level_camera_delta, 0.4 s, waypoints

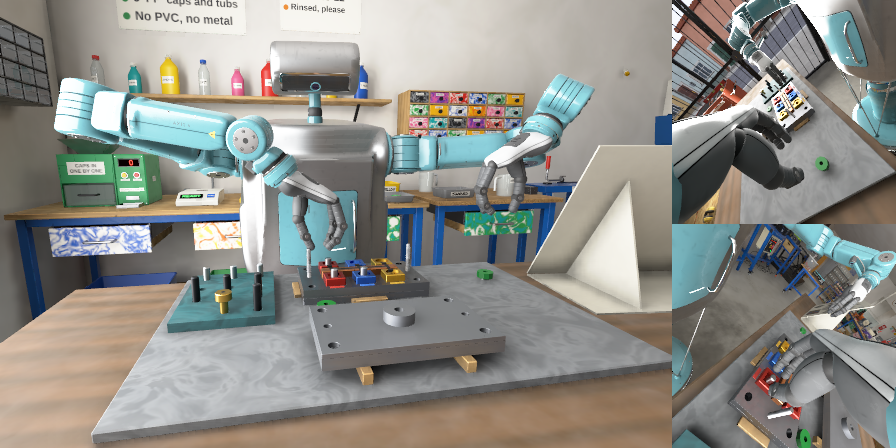R -31 164 651, 6 100 -1, 97 -6 23, 17, tips 15 31 124, 24 63 125, 6 64 125. L 308 100 671, -1 100 0, 96 1 26, 41, tips 15 -18 124, 23 -74 126, 7 -74 125. Base. Camera 1136, 0 19 98, 100 0 0

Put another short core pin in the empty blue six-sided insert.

R397506500500452506503t500499500i499501501m500501500 L499501500500500500500t499501500i500500500m500500500
